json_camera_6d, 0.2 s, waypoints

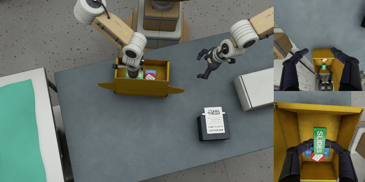R -14 -73 1272, 0 23 97, 6 -97 23, 29, tips 0 -23 146, 0 22 146. L 270 -105 1194, -29 21 94, -5 97 -23, 64, tips 0 41 146, 0 -40 147. Base. Camera 1280, 0 -24 -97
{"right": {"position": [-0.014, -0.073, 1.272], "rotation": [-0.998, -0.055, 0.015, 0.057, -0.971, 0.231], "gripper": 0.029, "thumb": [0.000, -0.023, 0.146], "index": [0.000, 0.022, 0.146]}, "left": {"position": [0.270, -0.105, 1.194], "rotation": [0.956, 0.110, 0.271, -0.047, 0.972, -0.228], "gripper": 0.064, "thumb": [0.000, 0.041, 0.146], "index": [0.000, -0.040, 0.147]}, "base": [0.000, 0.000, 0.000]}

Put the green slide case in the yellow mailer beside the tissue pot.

{"right": {"position": [-0.015, -0.065, 1.300], "rotation": [-0.998, -0.054, 0.018, 0.057, -0.970, 0.237], "gripper": 0.014, "thumb": [0.000, -0.011, 0.142], "index": [0.000, 0.006, 0.141]}, "left": {"position": [0.269, -0.105, 1.194], "rotation": [0.957, 0.109, 0.269, -0.047, 0.973, -0.228], "gripper": 0.064, "thumb": [0.000, 0.041, 0.146], "index": [0.000, -0.040, 0.147]}, "base": [0.000, 0.000, 0.000]}
